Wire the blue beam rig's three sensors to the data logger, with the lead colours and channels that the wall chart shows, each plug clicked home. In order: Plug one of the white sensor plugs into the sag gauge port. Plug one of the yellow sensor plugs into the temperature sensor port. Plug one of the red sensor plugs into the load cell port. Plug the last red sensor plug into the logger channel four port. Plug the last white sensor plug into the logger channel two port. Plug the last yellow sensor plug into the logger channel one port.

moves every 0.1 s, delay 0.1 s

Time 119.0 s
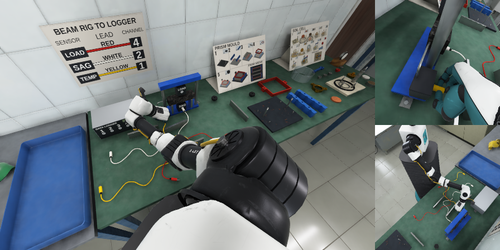C552 R459672397483596523595510529000t514539604i518559608m507545562r490543556l478542551e489619312 E445551

R495498504
R495498505
hold
hold
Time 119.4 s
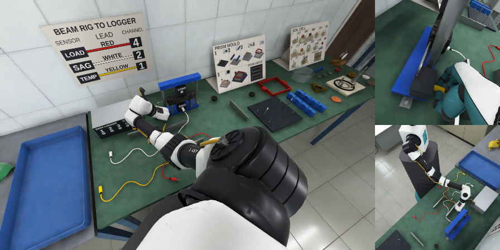C552 R459672397483596522595510529000t514539604i518559608m507545562r490543556l478542551e488618313 E445551

hold
hold
R498498500500499500500
R499498498501498500500
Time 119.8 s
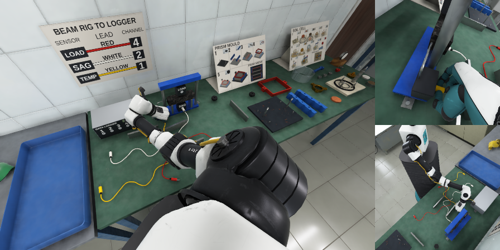C552 R459672397483596522595511529000t515539604i518559608m507545562r490543556l478542551e488618313 E445551

R500498497501497500500
R501498496
R501498496
hold
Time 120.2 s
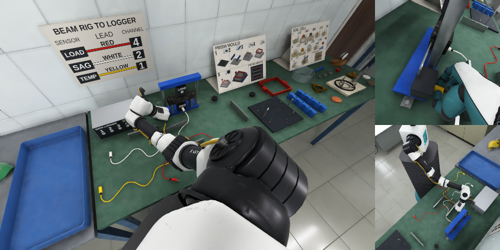C552 R459672396482596523594511531000t516538605i518559608m507545562r490543556l478542551e490620311 E445551

hold
R500498498t502512493i502486493
R500498499t499500500i500499500
Rt500498500i499501500
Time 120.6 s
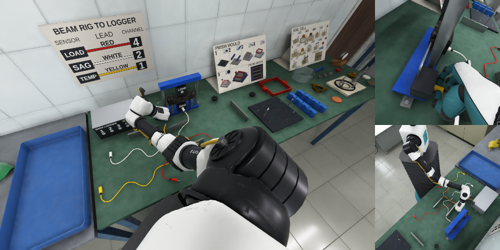C552 R460672396482596522594510531000t517538605i523559608m507545562r490543556l478542551e490620311 E445551

Rt499496500i495504499
R499499500t500490500i498508499m500499503r500499502l500499501
Rt500489500i498510499m500499507r500498506l501498505
Rt501492501i498507499m500498507r500499504l500499503
